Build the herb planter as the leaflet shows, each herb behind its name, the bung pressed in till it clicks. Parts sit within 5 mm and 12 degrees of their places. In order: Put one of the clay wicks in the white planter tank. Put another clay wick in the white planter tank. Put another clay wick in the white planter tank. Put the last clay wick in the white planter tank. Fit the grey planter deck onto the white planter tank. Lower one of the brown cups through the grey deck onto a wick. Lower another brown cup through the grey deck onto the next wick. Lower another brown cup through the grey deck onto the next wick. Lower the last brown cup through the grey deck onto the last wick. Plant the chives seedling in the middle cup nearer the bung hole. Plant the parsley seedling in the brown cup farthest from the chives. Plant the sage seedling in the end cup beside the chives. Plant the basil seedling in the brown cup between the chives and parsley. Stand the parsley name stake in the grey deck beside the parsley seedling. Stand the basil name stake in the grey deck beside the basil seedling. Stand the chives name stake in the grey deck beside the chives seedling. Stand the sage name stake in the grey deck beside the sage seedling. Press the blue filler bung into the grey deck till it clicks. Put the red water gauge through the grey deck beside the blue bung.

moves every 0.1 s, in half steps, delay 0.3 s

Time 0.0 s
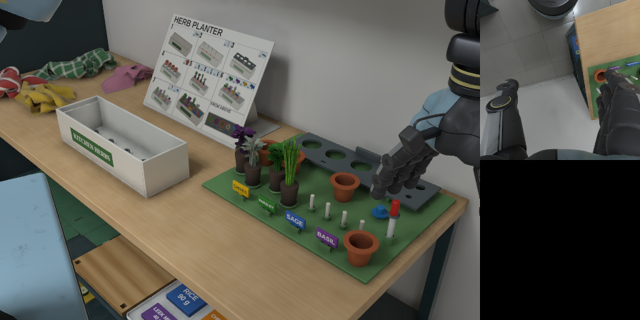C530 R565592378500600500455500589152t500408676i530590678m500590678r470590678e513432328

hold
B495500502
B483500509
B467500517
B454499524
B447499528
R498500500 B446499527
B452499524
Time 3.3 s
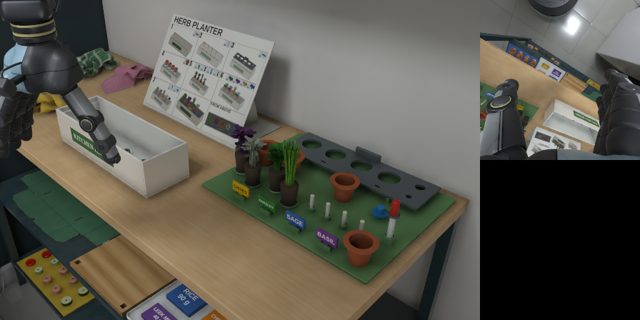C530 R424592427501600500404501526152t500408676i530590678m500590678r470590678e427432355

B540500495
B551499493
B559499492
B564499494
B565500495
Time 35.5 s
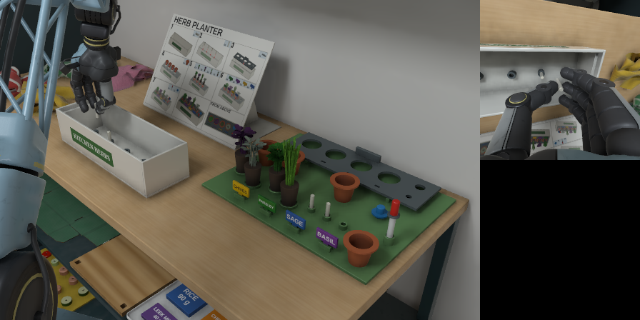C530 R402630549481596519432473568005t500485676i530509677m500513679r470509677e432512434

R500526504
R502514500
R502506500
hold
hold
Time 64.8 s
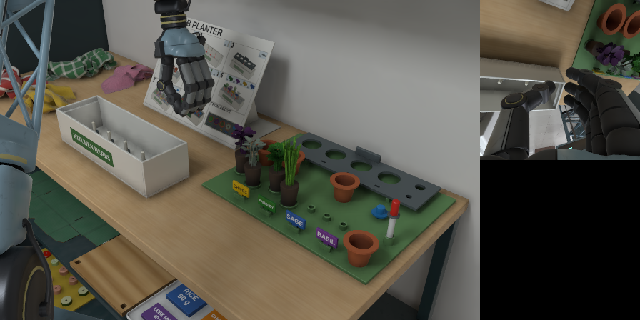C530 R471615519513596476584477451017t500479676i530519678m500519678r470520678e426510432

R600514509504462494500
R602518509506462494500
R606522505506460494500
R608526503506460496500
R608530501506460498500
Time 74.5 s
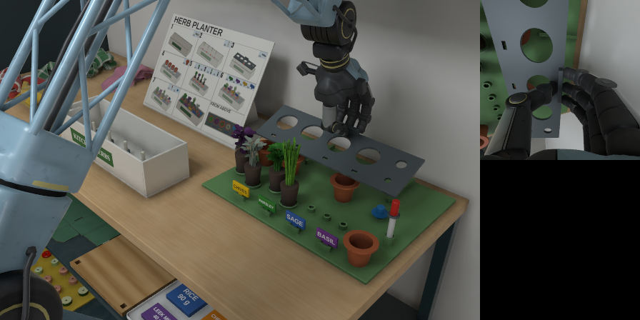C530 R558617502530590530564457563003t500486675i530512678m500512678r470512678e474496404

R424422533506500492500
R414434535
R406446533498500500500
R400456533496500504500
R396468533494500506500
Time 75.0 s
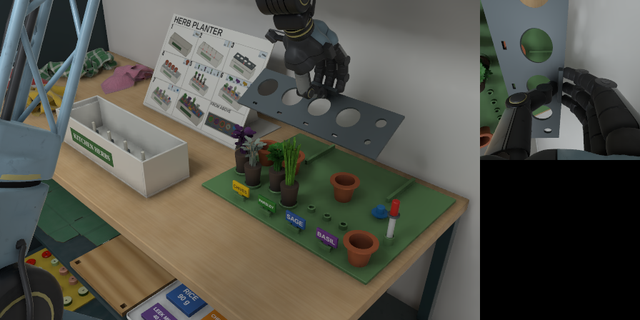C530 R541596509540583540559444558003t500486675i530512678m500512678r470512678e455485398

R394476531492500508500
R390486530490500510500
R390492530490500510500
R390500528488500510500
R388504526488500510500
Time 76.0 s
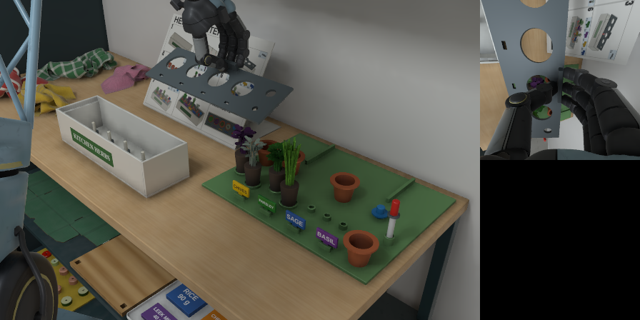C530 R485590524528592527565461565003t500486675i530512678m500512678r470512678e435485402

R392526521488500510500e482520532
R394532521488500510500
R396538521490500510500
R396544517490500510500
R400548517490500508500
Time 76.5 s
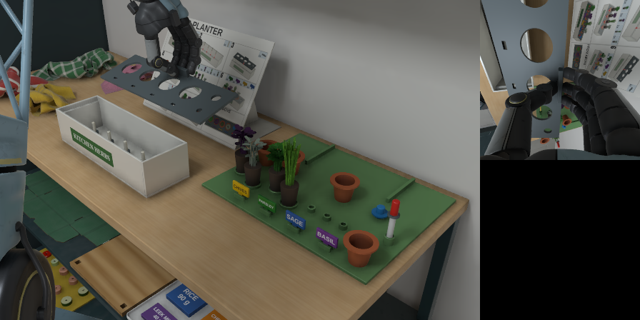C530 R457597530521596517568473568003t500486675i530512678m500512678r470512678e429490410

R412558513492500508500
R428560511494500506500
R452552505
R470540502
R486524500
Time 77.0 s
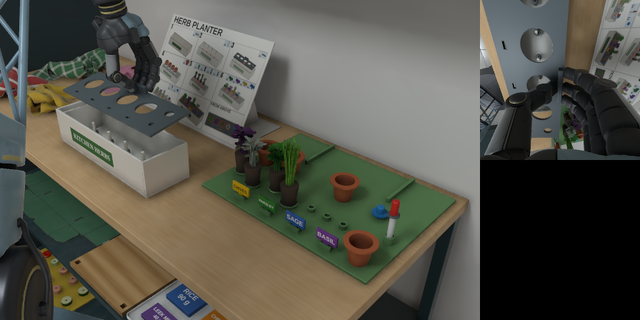C530 R433611533515598510570483570003t500486675i530512678m500512678r470512678e421498420

R494512498
R500504500
R500500500
hold
hold
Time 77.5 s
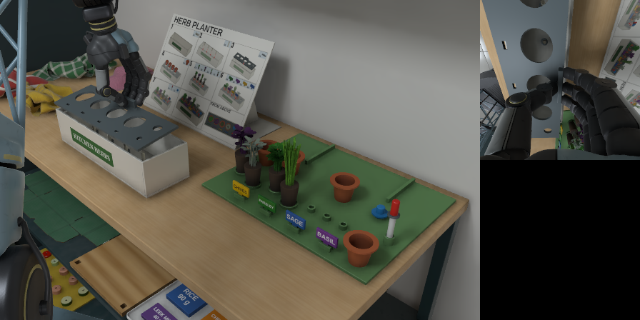C530 R428618534514599510570483570003t500486675i530512678m500512678r470512678e419500423

R510508506500500502500
R516516512
R516522512500498502500
R506520506
R502516500
R500514500
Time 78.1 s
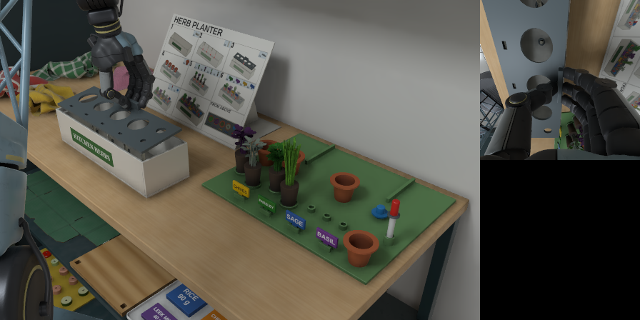C530 R431621536513599510569484570003t500486675i530512678m500512678r470512678e421502425

R492508500
R486502498
R488504498502500502500
R494510498502500504500
R498514498498500506500
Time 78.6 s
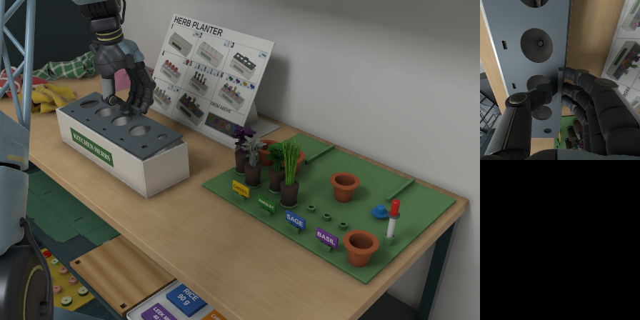C530 R430624536513599510569483570003t500486675i530512678m500512678r470512678e420503426

R498516498494500508500
R498518498492500510500
R498518498492500508500t500519490i500489496m500488495r500489496
Rt500507498i500496499m500496499r500496499
Rt500499500i500499500m500499500r500499500
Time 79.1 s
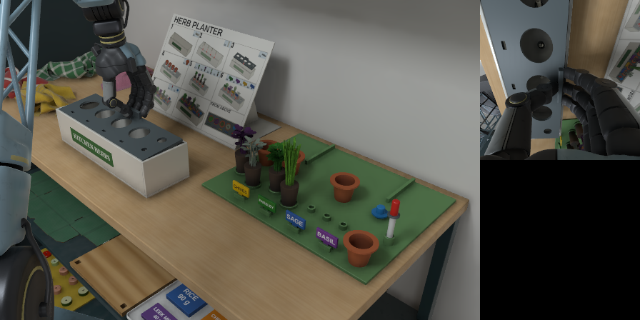C530 R430627537509599508570488570003t500487675i530513678m500513678r470513678e423505428

R496502496500498502500i500501500m500501500r500501500
Rt500499499
Ri500500499m500501499r500500499
Rt500497499i500502499m500502499r500502499
Rt500495500i500505499m500505499r500505499
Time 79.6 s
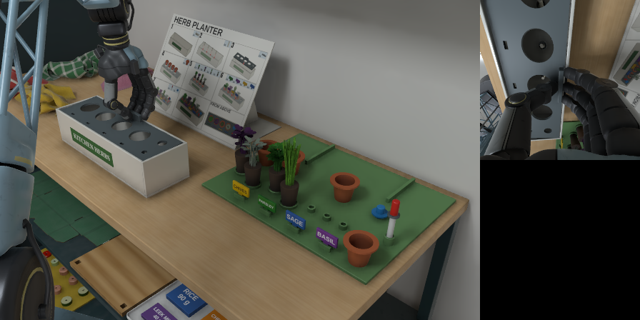C530 R430628537507600507570491571007t500485675i530515679m500515678r470515678e424506429

Rt500495501m500505500r500505500
Rt500496501i500504500m500504500r500505500
Rm500503500
Ri500500501
Rm500500501r500499501
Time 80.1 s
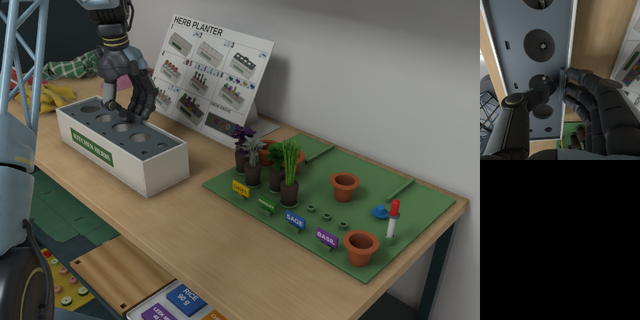C530 R429629536506600506570491571016t500480675i530520678m500520678r470520678e424506429

R500500500i500499500m500498500
Rm500498500r500498500
R500498500
R500486500m500499500
R502470498t500497500i500502500m500502500r500502500
R510450496500498500500t500493500i500505500m500505500r500505500
R524440490498494498500t500490500i500509500m500509500r500509500
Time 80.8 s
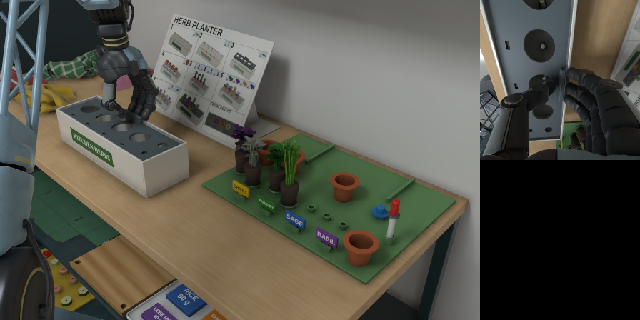C530 R429628536506600506570491571017t500479675i530520678m500520678r470520678e424506429

R550444481498486496500t500489500i500511500m500511500r500511500
R576454471498480494500t500488500i500512500m500512500r500512500
R597468461496476492500t500488500i500512500m500512500r500512500
R601478459496472490500t500488500i500512500m500512500r500512500
R603486461498472490500t500488500i500511500m500511500r500511500
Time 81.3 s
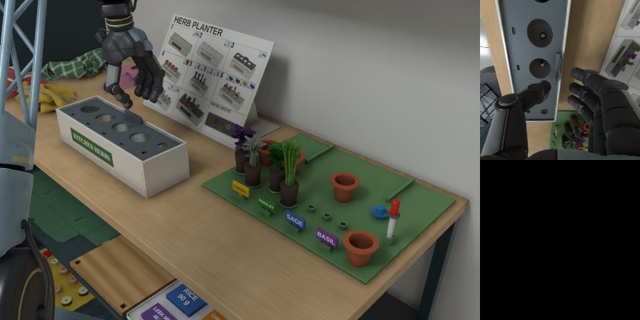C530 R439615533508599506563490577040t500467676i530531678m500531678r470531678e429500422

R605488461498472490500t500488500i500511500m500511500r500511500
R609490461498472492500t500491500
R607494461500472492500
R608496465500472492500
R608500467500472494500
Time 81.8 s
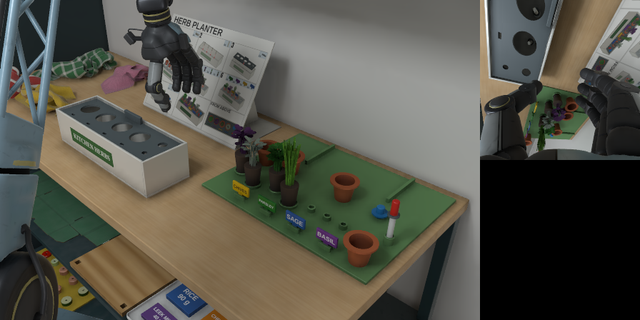C530 R466611522514599507541487591073t500451676i530547678m500547678r470547678e439493414

R608506471500472496500
R610510478500470496500
R608518485498470500500
R604530497494470504500
R592548511492472510500
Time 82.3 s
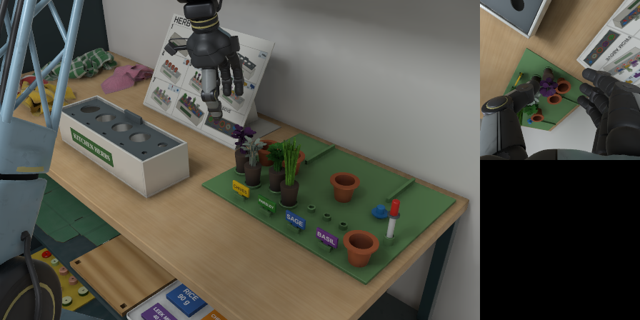C530 R494611514517598512515486598077t500449676i530549678m500549678r470549678e452491408

R572564521490476516500
R544576523488484518500
R522580520488490514500
R506564514494494508500
R502542506498498504500
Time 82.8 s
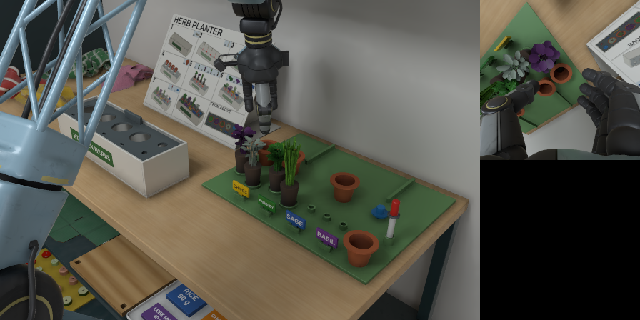C530 R515625517504600506493494600077t500449676i530549678m500549678r470549678e472504417

R502522500
R500512500
R498506500
hold
hold
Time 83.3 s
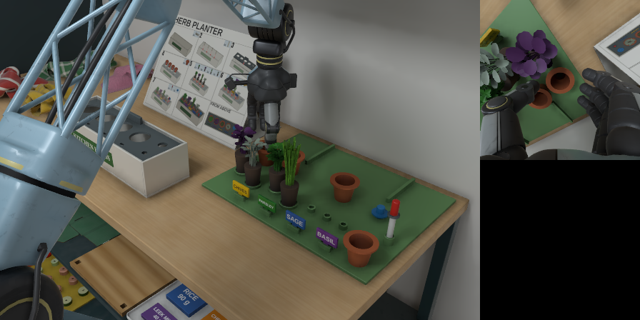C530 R515636519500600503491497600077t500449676i530549678m500549678r470549678e476512422

hold
R504512500
R506526500
R506534500
R502528500
R498518498
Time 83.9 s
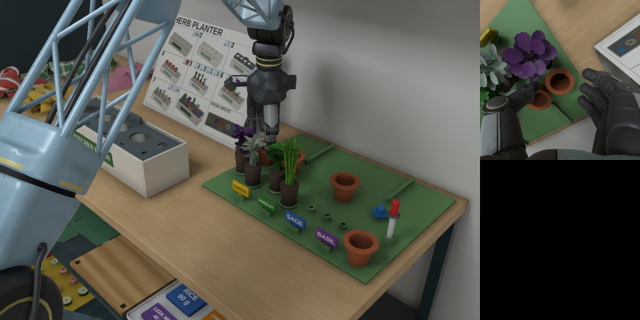C530 R516638519500600503491497600077t500449676i530549678m500549678r470549678e477513423

R498510498
R500504500
hold
Rt500502500i500498500m500498500r500498500
Rt500506500i500495500m500495500r500495500
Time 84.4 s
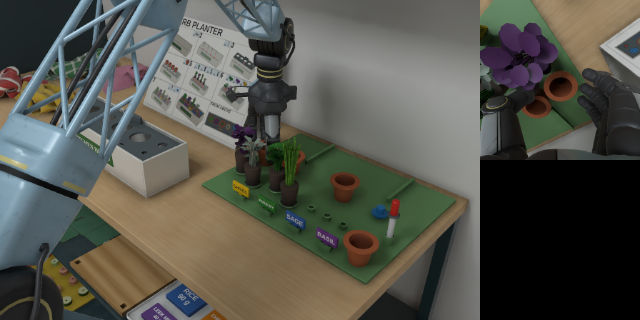C530 R516643518500600503491497600077t500449676i530549678m500549678r470549678e478515424

Rt500509500i500491500m500491500r500491500
Rt500501500i500499500m500499500r500499500
Rt500504500i500498500m500498500r500498500
Rt500501500i500499500m500499500r500499500
Rt500505500i500495500m500495500r500495500
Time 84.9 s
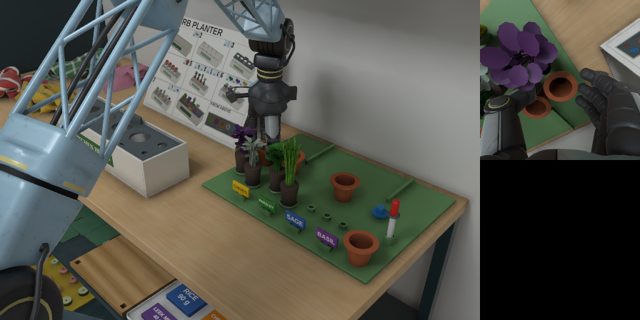C530 R516643519500600503491497600065t500455676i530543678m500543678r470543678e478515424

Rt500505500i500495500m500495500r500495500
Rt500502500i500499500m500499500r500499500
Rt500504500i500499500m500499500r500499500
Rm500498500
Rt500505499i500498499m500496499r500498499
Rt500505499m500494499
Ri500498500r500498500
hold
R500498500
R500486500i500499500r500499500
R500472500
R500462498
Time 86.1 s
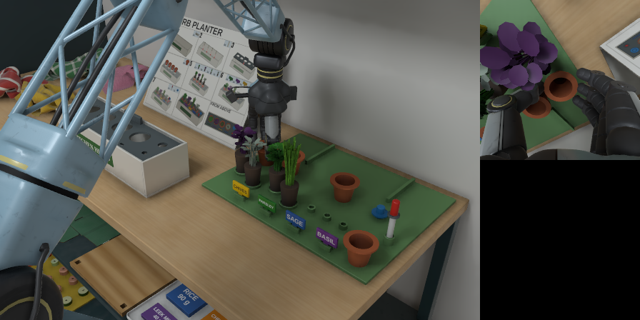C530 R516643519500600503491497600060t500459676i530538678m500542678r470538678e478515424

R500458500500498500500
R498450508502496498500
R492446518504492494500
R482454532508486490500
R469468544510482486500
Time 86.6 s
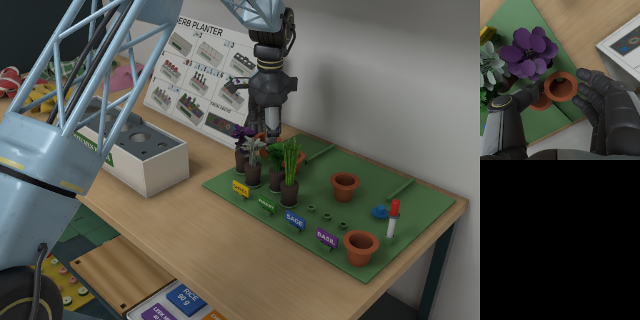C530 R516635519500600503490497599060t500459676i530537678m500542678r470537678e476511422

R447466547510480486500
R421458543510478490500
R404458527506480494500
R396464509502484498500
R392472495498488500500
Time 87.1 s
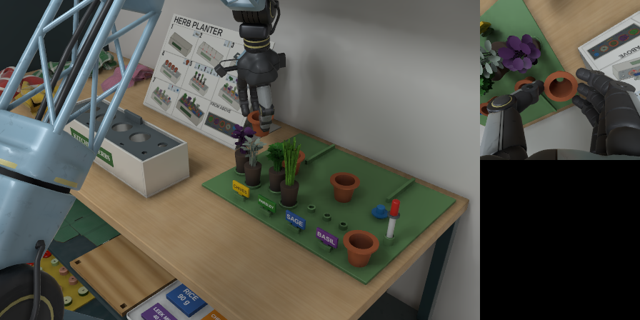C530 R505622530509599512473490596060t500459676i530537678m500542678r470537678e467506421

R390474484496490504500
R392478477494492506500
R392480471494494506500
R392482467492494506500
R392486465492494506500
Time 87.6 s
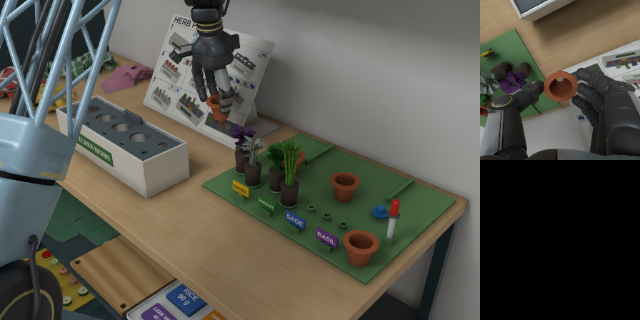C530 R477615528507599512463491592060t500459676i530537678m500542678r470537678e456498416

R394490465492494508500
R395496461490494508500
R406508465492496506500
R424524471492496506500
R452530483
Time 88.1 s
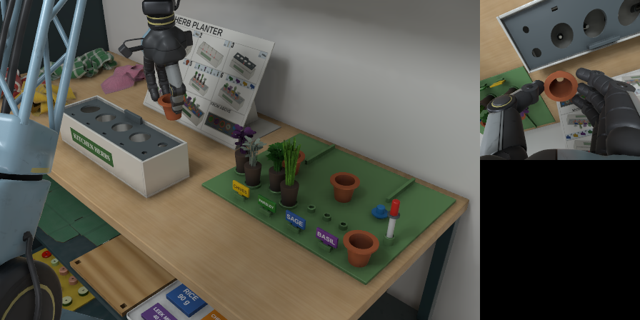C530 R452612520502600507459494591060t500459676i530537678m500542678r470537678e447492411

R478530492
R494522496
R498514498
hold
hold
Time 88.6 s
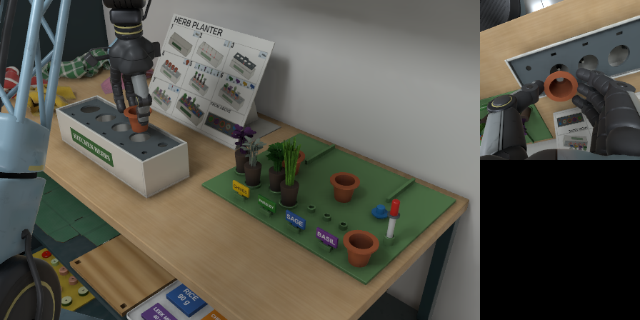C530 R438618515499600503457497590060t500459676i530537678m500542678r470537678e444492412

hold
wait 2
R500510498500500502500
R500520496
R502528498498500502500
R500528500
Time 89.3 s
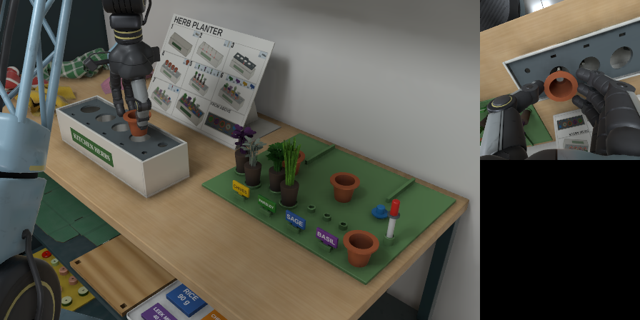C530 R438619515498600503457497590060t500459676i530537678m500542678r470537678e444493413

R500530500
R500528498
R500520500
R500512500t500503500m500495500
Rt500501500m500498500
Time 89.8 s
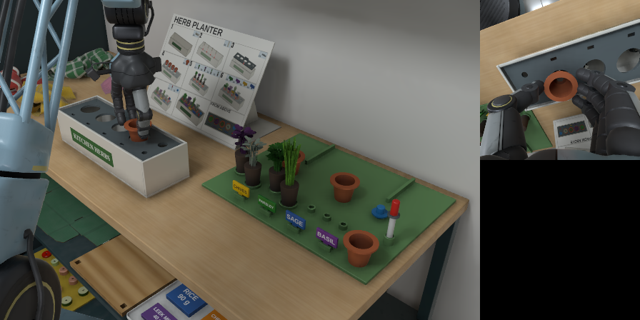C530 R438627514497600502457497590060t500459676i530537678m500542678r470537678e445495416

Rt500499500m500501500
Ri500501500r500501500
R500500500t500499500i500502500m500501500r500502500
Rt500499500m500501500
Rt500496500i500504500m500503500r500504500
